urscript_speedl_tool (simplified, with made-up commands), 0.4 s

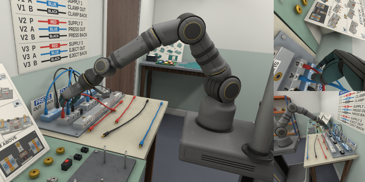R -247 309 719, -37 78 50, -78 3 -63, 8, tips 13 25 105, 13 54 106, 6 37 62. Base. Camera 402, 2 31 95, 100 -7 0

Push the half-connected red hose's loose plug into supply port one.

speedl(in_tool([-0.003, -0.143, -0.050, 0.27, 0.74, -0.68]), a=5)
rq_move(223)
set_thumb([0.000, 0.000, 0.000])
set_index([0.001, -0.003, 0.000])
set_middle([0.000, 0.000, 0.000])
set_base([0.000, 0.000, 0.000])
